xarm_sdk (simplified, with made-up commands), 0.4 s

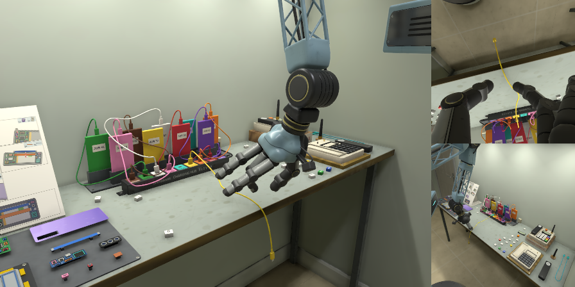R 335 393 894, 30 24 -92, -32 94 14, 40, tips 0 -32 176, 30 126 156, 0 31 178, -30 122 159. Base. Camera -398 589 1231, 95 -9 -29, -9 -100 0
arm.set_servo_cartesian([335.1, 393.2, 893.9, 171.5, 21.1, -164.1])
arm.set_gripper_position(221)
arm.move_thumb(0.0, -32.3, 176.1)
arm.move_index(30.3, 125.8, 155.9)
arm.move_middle(0.0, 30.6, 178.0)
arm.move_ring(-30.3, 121.6, 159.2)
base.move(0.0, 0.0, 0.0)

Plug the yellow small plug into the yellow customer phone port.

arm.set_servo_cartesian([278.8, 353.2, 813.8, 176.1, 23.3, -150.9])
arm.set_gripper_position(224)
arm.move_thumb(0.0, -32.7, 176.2)
arm.move_index(30.3, 126.1, 156.2)
arm.move_middle(0.0, 30.7, 177.9)
arm.move_ring(-30.3, 126.6, 155.5)
